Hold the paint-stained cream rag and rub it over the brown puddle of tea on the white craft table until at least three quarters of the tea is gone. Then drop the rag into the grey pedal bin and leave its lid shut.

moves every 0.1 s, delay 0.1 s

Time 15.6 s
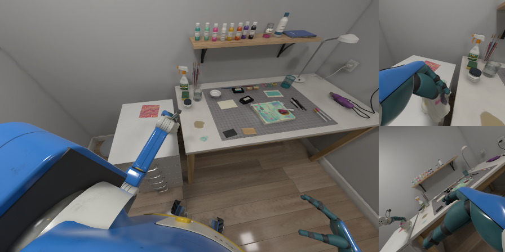C550 R600632261417516554553491584096t515488623i521606624m504606625e600580155 L481646391549571551572500431000t510443617i520461621m504431623e439628275 E520550

L547510518504510495500e506493525
L545514520504510495500e508492527
L541520522504509496500e517492525
L535528523503506497500e521490526
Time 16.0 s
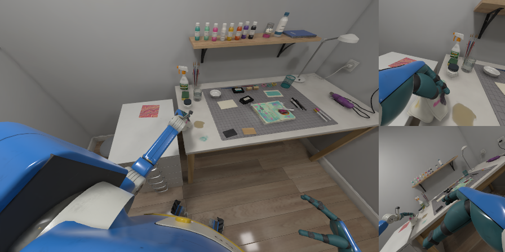C550 R600632261417516554553491584096t515488623i521606624m504606625e600580155 L501653399560564547562500421000t510443617i520461621m505431623e444625285 E520550

L528534523502503498500e520487529
L518535521e518485528
L511533517501501499500e520486523
L505529509e519490514
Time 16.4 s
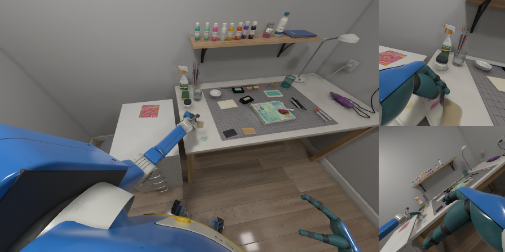C550 R599632261417516554553491584096t515488623i521606624m504606625e600580155 L510667408563562546559500419000t510443617i520461621m505431623e452619296 E520550

L504524503
L514513505
L527504505
L532500490
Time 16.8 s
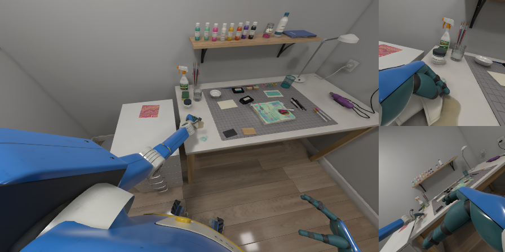C550 R600632261417516554553491584096t515488623i521606624m504606625e600580155 L515674411564562546559500419000t510443617i520461621m505431623e460616300 E520550

L526500474
L506500464
L487499462e471525466
L469499473e456517479
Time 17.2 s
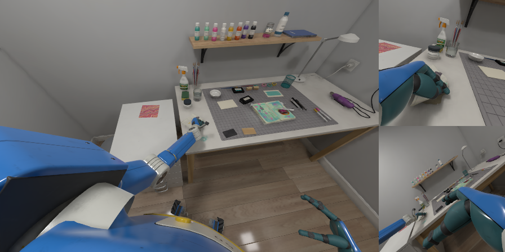C550 R599633261417516554553491584096t515488623i521606624m504606625e600580155 L521674398563562547559500419000t510443617i520462621m505431623e460622290 E520550

L460500489e453506494
L463500511e467496510
L472500528
L491499536
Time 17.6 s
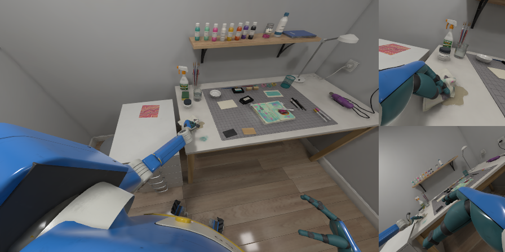C550 R599632261417516554553491584096t515488623i521606624m504606625e601580155 L509674399563562547559500419000t510443617i520462621m505431623e448623290 E520550

L510498536m500505499
L527498524
L536498507
L534498486
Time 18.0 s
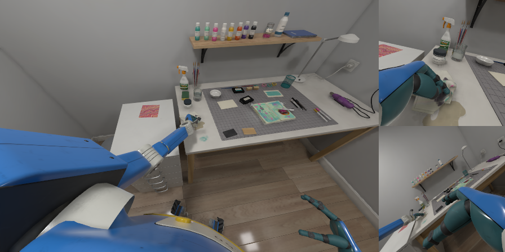C550 R600632260417516554553491584096t515488623i521606624m504606625e600580155 L517674411564562546559500419000t510444617i520462621m505431624e462614302 E520550

L523499471
L504499465e484520472
L487499467
L473499480
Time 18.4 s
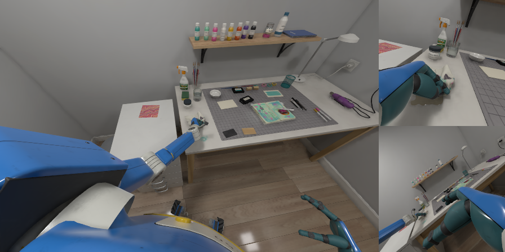C550 R599633261417516554553491584096t515488623i521606624m504606625e600580155 L520674399563562546559500419000t510444617i520462621m505431624e457621293 E520550

L468499494
L472499510
L481499521
L495499527
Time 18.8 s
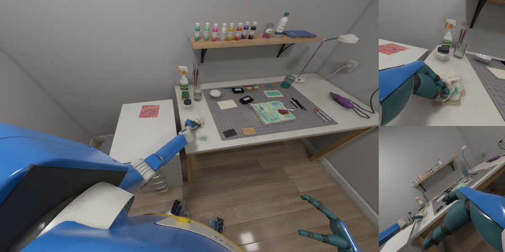C550 R599632261417516554553491584096t515488623i521606624m504606625e600580155 L511674400563562546559500419000t510444617i520462621m505432624e451623290 E520550

L509498524
L518498514
L521498502
L518498491
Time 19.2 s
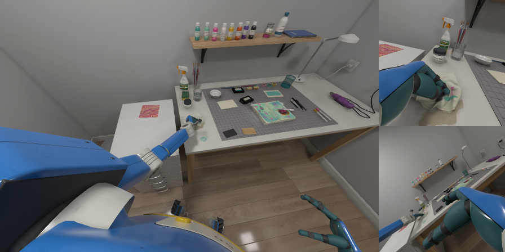C550 R599633260417516554553491584096t515488623i521606624m504606625e600580155 L516675407563562546559500419000t510444617i520462621m505432624e459617298 E520550

L511498484t508488494i498510494m500504499e500506491
L501499481t508489495i498509495m500503499
L492499484t508489494
L487499491t508488494i498511494m500504499
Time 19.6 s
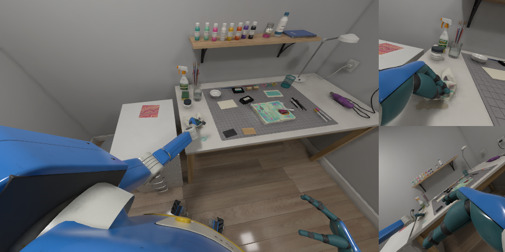C550 R599632261417516554553491584096t515488623i521606624m504606625e600580155 L518674401563562546559500419000t510444618i520460622m504431624e456621294 E520550

L486499499t508487493i498512493
L493499507
L502499513t508486492i498513492
L507499515m500505498
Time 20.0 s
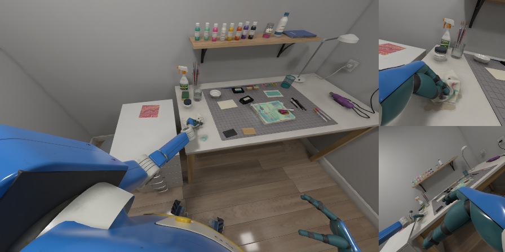C550 R599632261417516554553491584096t515488623i521606624m504606625e600580155 L515674402563562546559500419000t510444618i520461621m504432624e454621294 E520550

L506496514t508485491
L502486507t508488494i498510494m500504499
L498473499t507494498i499506497m500502500
L495461493t507493497e475506495
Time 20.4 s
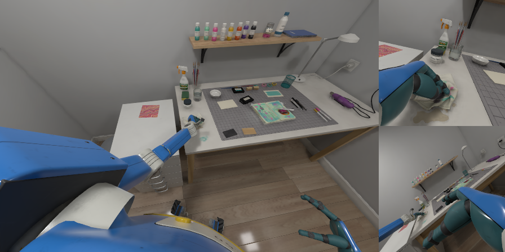C550 R599633260417516554553491584096t515488623i521606624m504606625e600580155 L516669406563562546559500419000t510444618i520461621m504432624e456618297 E520550

L495452492t507492496m500502499e477505494
L498448496t508488494i498511493m500503498
L501447503t508486492i498513492m500504498
L504450509t508484491i498513492m501505498
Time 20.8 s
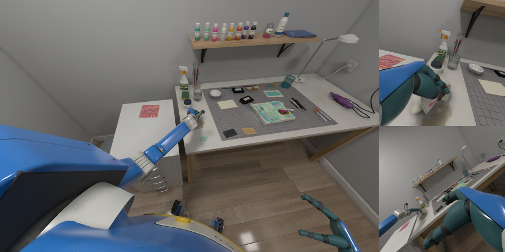C550 R599632261417516554553491584096t515488623i521606624m504606625e600580155 L516649405563562546559500419000t510444618i520462620m504431624e449619297 E520550

L505453512t508485492
L504461510
L502471507e500490514
L501484504e499494509
